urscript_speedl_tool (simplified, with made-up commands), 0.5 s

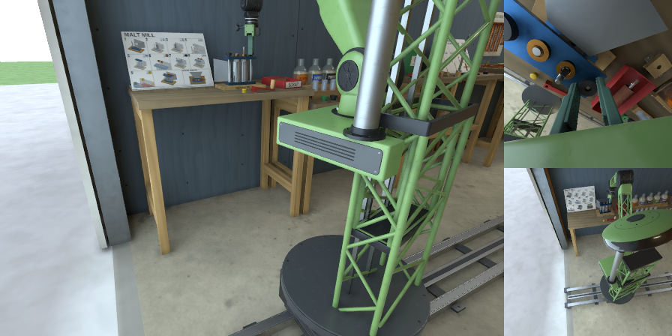R -4 56 1597, 0 100 0, 17 0 99, 28. Base. Camera 1018, 0 40 92, 100 -1 0

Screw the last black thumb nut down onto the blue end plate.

speedl(in_tool([0.000, 0.000, -0.001, 0.00, 0.00, 0.13]), a=5)
rq_move(255)
set_base([0.000, 0.000, 0.000])
